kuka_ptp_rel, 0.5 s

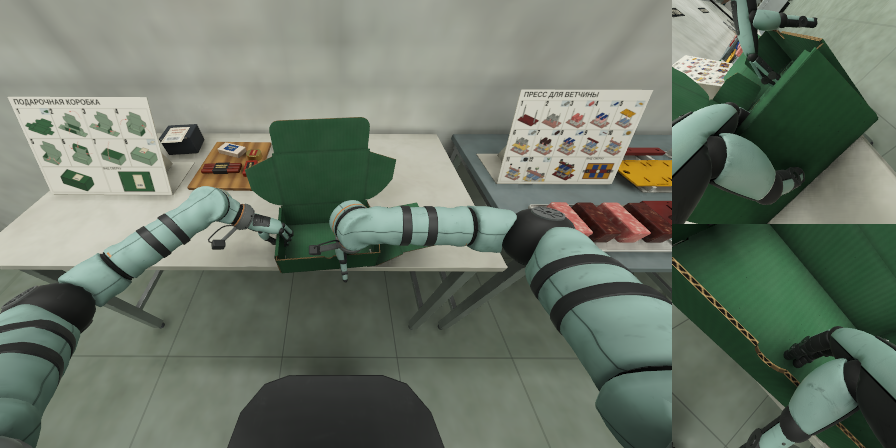R joints 74 34 -75 105 85 -100 114, 427 -19 832, -34 -3 -94, 94 6 -34, 81, tips 12 -11 103, 18 89 104, 3 92 104. L joints 46 50 -41 89 119 -70 -40, 496 153 828, 4 -17 -99, -9 98 -17, 4, tips 13 -34 103, 18 -50 105, 4 -51 104. Torso joints 229. Base. Head 0 43. Camera 141 1 1348, 63 0 -78, 0 -100 0

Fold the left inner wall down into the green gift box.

R: PTP_REL {A1 0.04, A2 -0.02, A3 0.03, A4 -0.09, A5 0.06, A6 -0.01, A7 -0.06}
R: SET_middle({middle_x 0.5, middle_y -2.7, middle_z 0.9})
L: PTP_REL {A1 -0.49, A2 -1.09, A3 -0.25, A4 -1.65, A5 -0.53, A6 0.24, A7 -1.34}
L: GRIP(0.0)
L: SET_thumb({thumb_x -0.3, thumb_y 2.1, thumb_z 0.9})
L: SET_index({index_x 0.5, index_y -2.2, index_z 0.9})
